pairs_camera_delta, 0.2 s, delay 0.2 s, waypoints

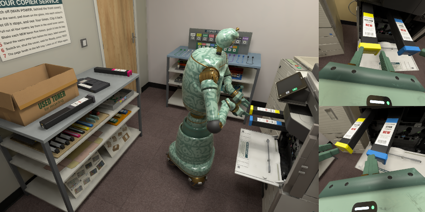R 667 65 1503, 86 37 35, 14 50 -85, 0. L 735 -11 1651, 72 66 -19, -57 41 -71, 47. Base. Camera 1629, 0 -86 -50

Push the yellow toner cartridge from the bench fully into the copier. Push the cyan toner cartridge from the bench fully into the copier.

R: position x=+15 y=+36 z=+11 rotation rx=+1.0 ry=-1.3 rz=-6.1 | L: position x=+26 y=+31 z=+6 rotation rx=-3.4 ry=+3.3 rz=-4.3 grip=-47 | base forward=+0 left=+0 turn_left=+0.0
